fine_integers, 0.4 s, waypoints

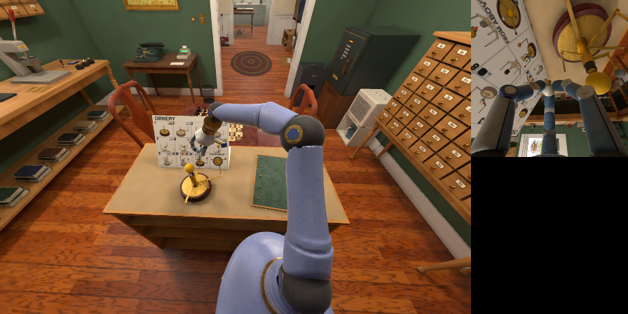R 543 363 203, 7 45 -89, -79 57 23, 14, tips 0 -16 146, 12 6 146, -13 7 146. Base. Camera 20 156 740, 68 4 -74, 6 -100 0
54350,36289,20270,-12178,25466,5655,1355,0,-1579,14565,1231,642,14576,-1268,733,14577,0,0,0

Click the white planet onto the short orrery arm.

51329,36724,19118,-12268,25711,5265,28,0,-579,14065,132,-58,13876,-68,-67,13877,0,-8,0
